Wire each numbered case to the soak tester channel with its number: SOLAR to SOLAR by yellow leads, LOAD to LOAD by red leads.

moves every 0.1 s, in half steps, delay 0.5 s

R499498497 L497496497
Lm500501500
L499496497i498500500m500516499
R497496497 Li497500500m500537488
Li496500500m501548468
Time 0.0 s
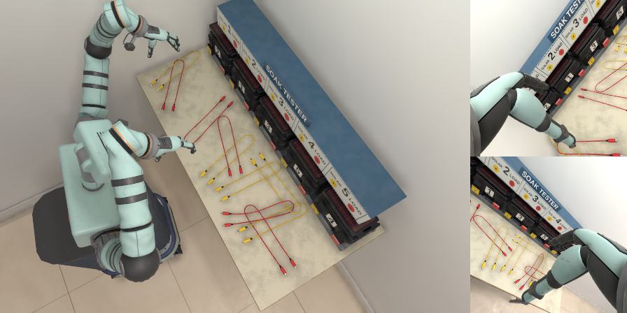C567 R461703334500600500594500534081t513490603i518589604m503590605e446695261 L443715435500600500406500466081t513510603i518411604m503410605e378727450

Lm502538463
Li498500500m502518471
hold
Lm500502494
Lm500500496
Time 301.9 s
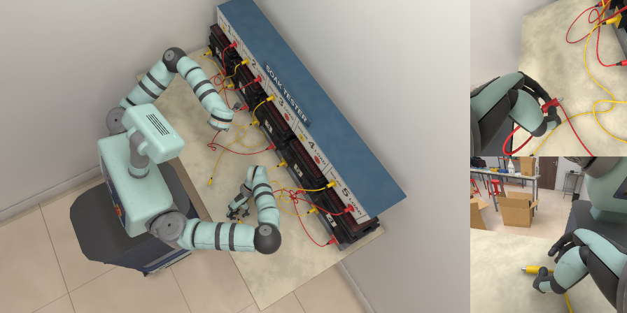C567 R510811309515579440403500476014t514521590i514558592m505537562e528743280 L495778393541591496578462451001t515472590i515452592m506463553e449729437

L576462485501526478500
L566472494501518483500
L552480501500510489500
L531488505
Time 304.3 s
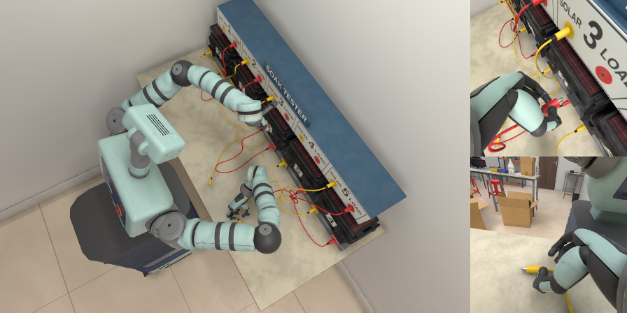C567 R510811309515579441403500475014t514521590i514558592m505537562e527742281 L534759383560575473540443428003t515472590i515453592m506462552e458724419

R498516495500490500500 L522496514t503478486i505521484
R496510498500496500500 Lt503477484i505521482
R497504501 L498498504
Lt503479487i505519485
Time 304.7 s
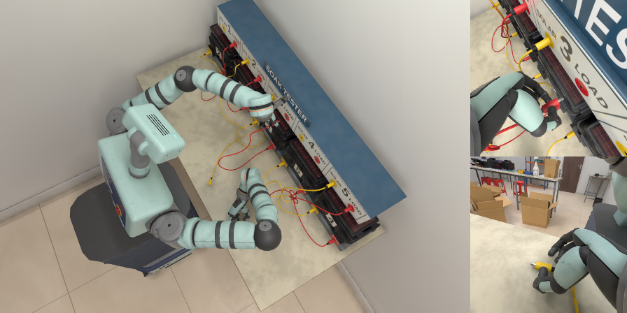C567 R512815305529579445412500453014t514521590i514558592m505537562e528741283 L544759389559576472540443428002t515472590i516453592m506462552e461725415

Lt502483490i504516488m500500499
Lt501488493i503513492
Rt499500501 Lt501489494i503511493
Ri500501501 L497496501
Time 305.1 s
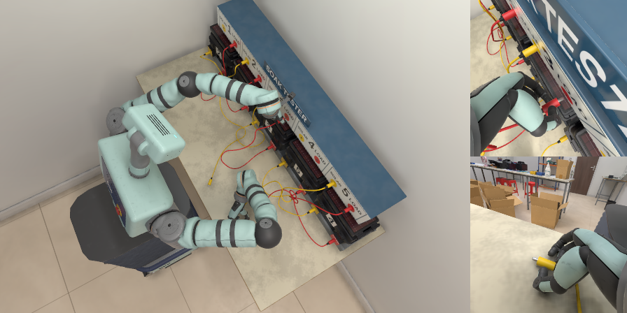C567 R512818304533579448415500447014t514521590i514557591m505537562e528743284 L549759391559576472539443428002t515472590i515453592m506462552e464727410

L501496503
L505496504
Rt498500500i499501500 L505496504
L504496506t501488493i503512492m500501501
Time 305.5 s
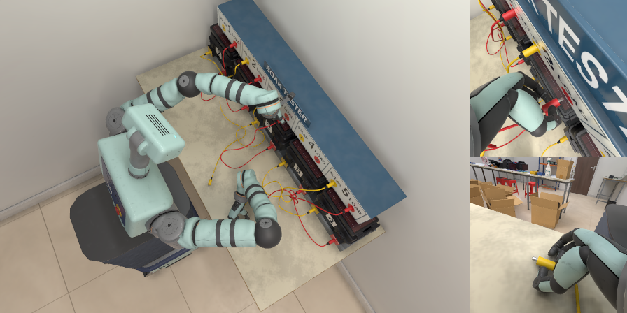C567 R512818304533579448416500446014t515521590i514557591m505537562e528743285 L549759391559576472539443428002t515472590i515453592m506462552e464727410

L502496505t501487493
Ri499501501 L502498505t501486493i503513492
L501498503t502484491i504515489
Lt502482489i504518487
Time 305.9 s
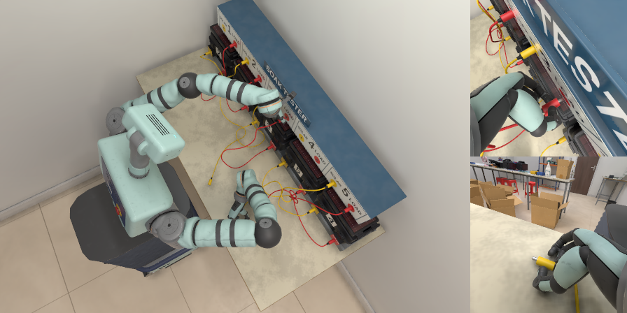C567 R512818304533579448416500446013t515521591i515558591m505537562e528743285 L550759392559576472539443428003t515472590i515453592m506462551e464728409

Lt503480487i505519485
Rt498500500 Lt503478485i505521483
Ri499502501 Lt503477485i505521482
hold
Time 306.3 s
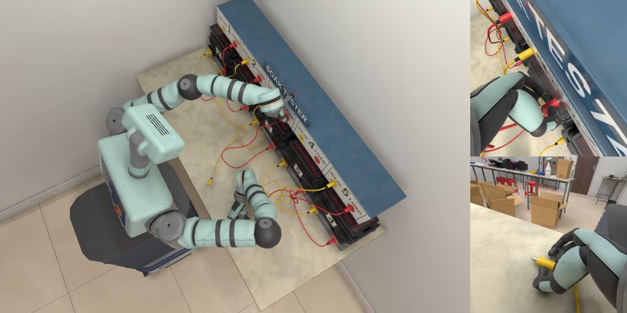C567 R512818304533579448416500446014t515521590i514558591m505537562e528743285 L551759393559576472539443428002t515472590i515453592m506462552e465728408

L502498501499496502500
L506496501495486507500
L508494501494484508500
Rt498500501 L506496502
L503496503499496502500
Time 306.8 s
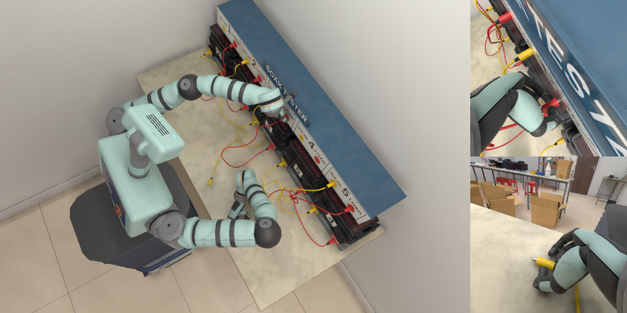C567 R512818304533579448416500447014t514521590i514558591m505537562e528743285 L551759393559576472539443428002t515471590i515452592m506463552e465728408

L499496506
L499496506
L498496504
Rt498499500 L499494502
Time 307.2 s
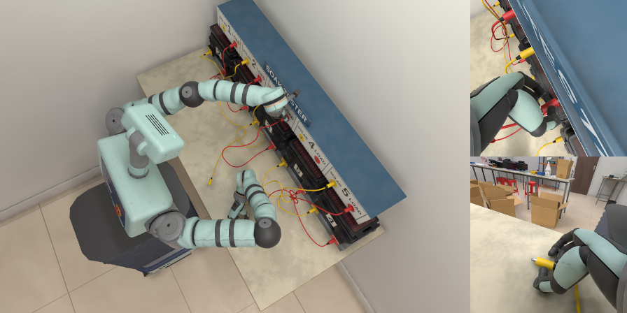C567 R512818304533579448416500446014t514521590i514558591m505537562e528743285 L552758393558578474547443433001t514471590i515452592m506463552e467730400

hold
hold
hold
Ri499500501
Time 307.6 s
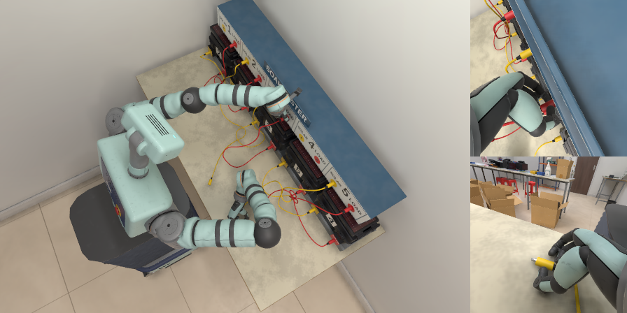C567 R512818304533579448416500447014t514521591i514558592m505537562e528743285 L552758393557578475549443434001t513470590i515451592m506463552e468731396

hold
hold
R501500498t499502500i500498500 L493496501t504483488i505521485
R502502496t501505500i501495500 L490496498t502493496i502509495
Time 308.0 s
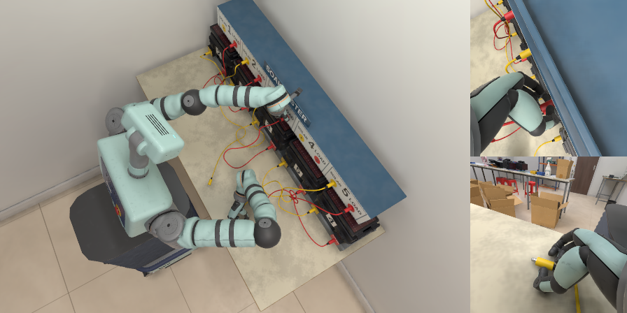C567 R512818304533579448416500447014t514521591i514558592m505537562e528743285 L552758393557578475549443434000t513469590i515450592m506463552e468731394

L490496498t499500500i500499500
R499500497i501495500 L490496498t499501499
Ri500495500 L488494497t499502499i499498500
Rt499497500i500495500 L487490499i500498500
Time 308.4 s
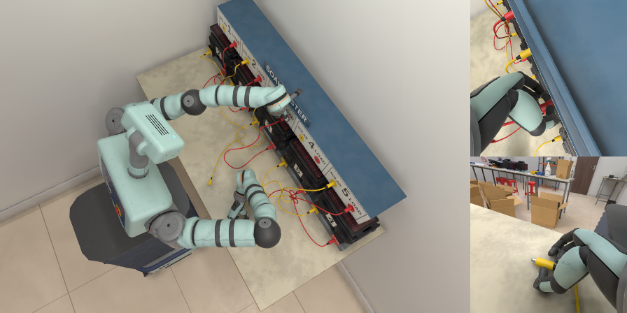C567 R512818304533579448415500447014t514521591i514558592m505537562e528743285 L552758393557578475549443434000t513469590i515450593m506463552e468731396

Ri500495500 L480484502t500505500i499496499m500500501
Ri500495500 L471478503t500508502i499493499m500501505
Ri500495500 L459470500t501507501i499495499
Ri500495500 L446464494m500500505
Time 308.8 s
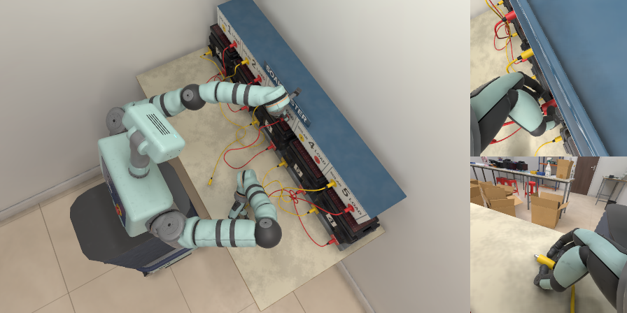C567 R513818304533579448416500446008t515525590i515553592m505537562e528743284 L552758393557578475549443434002t513471590i515449593m506463552e467729399

R497494501t500504499i501497498 L429456489m500500505
R499484502t501514495i503489492m500500498 L412454486500498500500m500500505
R501462507506496501500t502522489i504483486m500500497 L407466488502486501500e460472546
R504444515514490504500t502516492i503487490 L413480490504474502500
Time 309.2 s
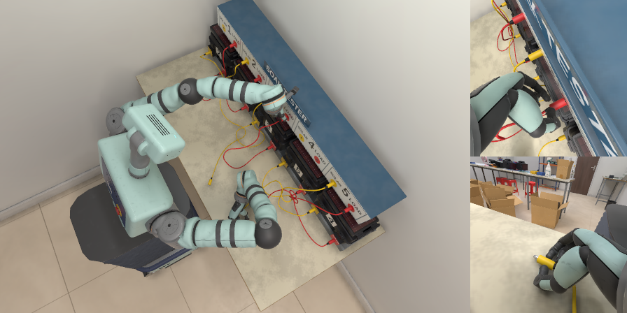C567 R513819303533579448416500446007t515523590i515548592m505537562e528743284 L548755393558578475549443434008t513475590i514445592m506463554e465726404

R509438524523480508500t502516492i503485490m500500497 L416496492506468502500
R513440530531470509500t502511495i503488493 L417506495506466501500
R515440535534464508500t501510496i502489494m500500497 L419512500506466501500
R517440540534464508500 L420518503507466503500
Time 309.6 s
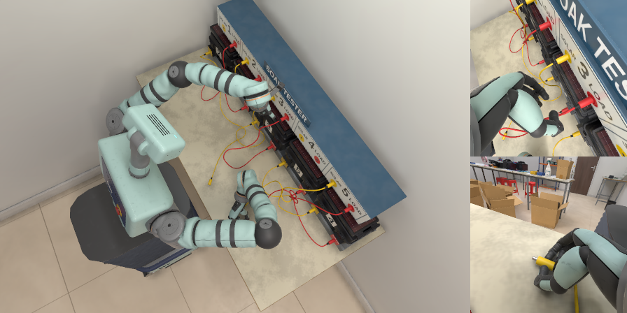C567 R513817304533579448415500447004t515524590i516545591m505537562e528742284 L534746390558578476549443434014t514479590i514442592m506464560e455717415

R521440546531464505500m500500497 L425522507506466507500
R524440550530462502500t502512494i503487491 L430524511503464508500
R525442552528462501500t502514493i503485490m500500498 L433528514503462508500
R525442552526462500500t502510495i502488493m500500498 L434530517505462509500
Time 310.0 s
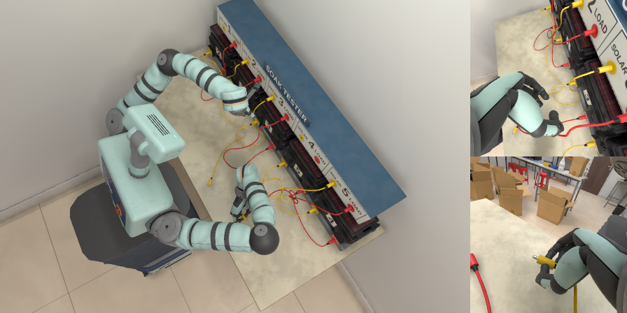C567 R515805309535588468424506435002t514526590i516545591m505537558e524732278 L516745389563578493562445444014t514479590i514442592m506463562e448713423

R527444553523460497500t502512494i503487492 L436530518505464509500
R528444556522460494500m500501498 L437530519505464509500e490510522
R530446557522460494500t502514492i503485489 L443530521503464508500e489508521
R530448557521460492500t502516491i504483488 L449528522503468508500e487508520
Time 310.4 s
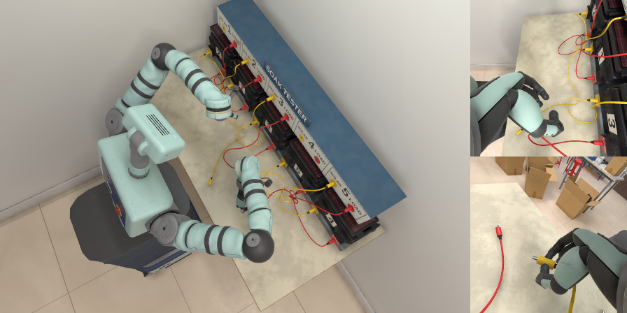C567 R520793320535594500445521419002t514526590i516546592m505537555e519725273 L499750391560579512576449460014t514479590i514442592m506463562e443712428

R532450557520458489500t503519489i505482485 L460522517504476506500e491508516
R533450556519458486500t503521487i505480483 L474514510503484503500
R532454553517458486500t504523485i506478481 L485506504501490503500
R532458551516458483500
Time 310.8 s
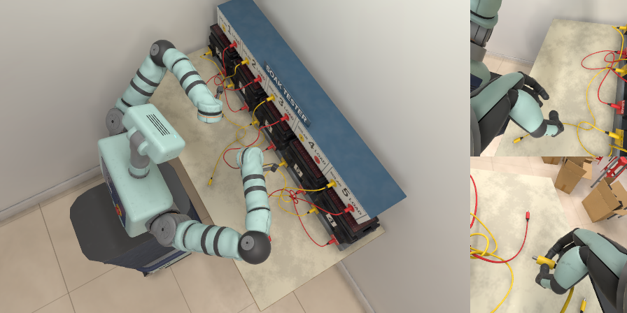C567 R527781333532591528471537412002t515526590i516546592m506537553e516720272 L485757396550581531587454481014t514479590i514442592m506463562e441714433

R534464547514460482500
R533468545512464483500
R533476540507476488500
R530482532505490493500
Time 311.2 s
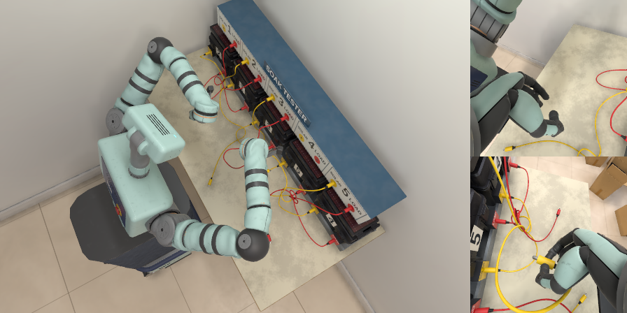C567 R534769347525583550502551414003t515527590i516545592m506538552e515718274 L476762400540582541590457496014t514479590i514442592m506463562e439716436

R516490518
Rt502524484i506476479
Rt502523486i506477481
Rt501519489i505480485m500500499
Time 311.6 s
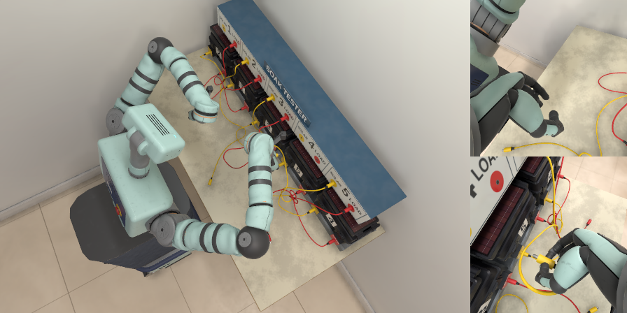C567 R542761358517575564534557425002t516527590i516546592m506538552e515718276 L476763400539582542591458498014t514479590i514442592m506463562e439716437

R498498499t501515492i504483489
Rt500512494i503486491
hold
R498498499i503485491m500500501
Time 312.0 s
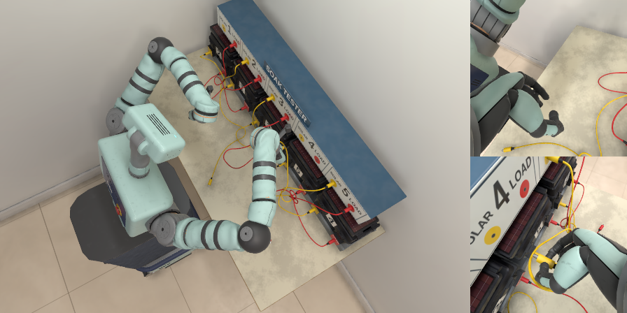C567 R546759363516573567539557428002t516527590i516546592m506538552e516718279 L476763400539582542591458498014t514479590i514442592m506463562e439716437

hold
hold
R520496513501500498500
R544494525501502498500e506500537
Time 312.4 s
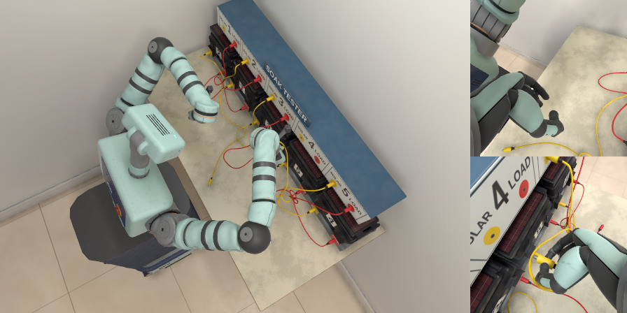C567 R546759363516573567539558428002t515527590i515546593m506538551e516718279 L476763400539582542591458498014t514479590i514442592m506463562e439716437

R549496528499502497500t502515493i503485489
R544496525500502496500t502517491i504483487
R534494521t502520489i504481485
R526494516t503522487i505479483
